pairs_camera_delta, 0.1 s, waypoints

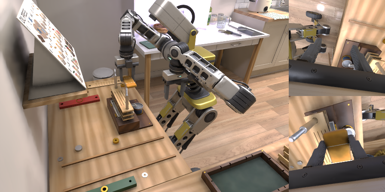R -89 -95 1084, -2 83 56, 93 -19 31, 52. L 134 -6 935, -1 83 56, -93 20 -31, 67. Base. Camera 1539, 2 -83 -56

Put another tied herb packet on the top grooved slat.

R: position x=-38 y=+46 z=-19 rotation rx=-0.3 ry=-0.2 rz=-0.1 grip=-4 | L: position x=+0 y=+0 z=+0 rotation rx=+0.1 ry=-0.3 rz=+0.4 | base forward=+0 left=+0 turn_left=+0.0
